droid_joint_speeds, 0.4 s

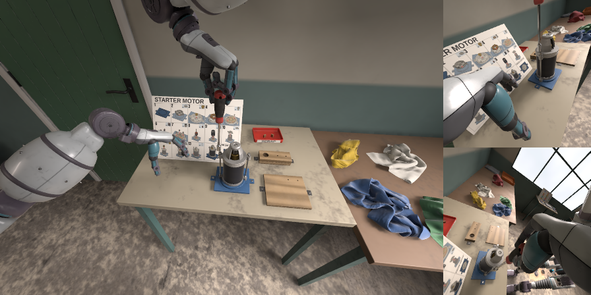R joints 153 0 -125 81 132 -109 169, 656 54 384, -5 -3 -100, -34 -94 5, 9, tips 14 38 152, 24 79 154, 9 56 79. L joints 49 56 -22 116 80 -70 6, 620 244 125, -18 -25 -95, -81 58 0, 111, tips 21 8 153, 34 -123 155, 9 -124 154. Torso joints 465. Base. Camera 209 8 609, 72 7 -69, 9 -100 0

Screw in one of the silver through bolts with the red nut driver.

[0.09, 0.31, 0.29, 0.75, -1.16, 0.49, -1.37, 1.00, 0.000, 0.000, 0.000, 0.000, 0.000, 0.000, 0.000, 0.000, 0.000, 0.02, -0.02, -0.02, -0.02, -0.01, -0.01, 0.00, 0.07, 0.000, 0.000, 0.000, 0.000, 0.000, 0.000, 0.000, 0.000, 0.000, 0.001, 0.001, 0.000, -0.001]
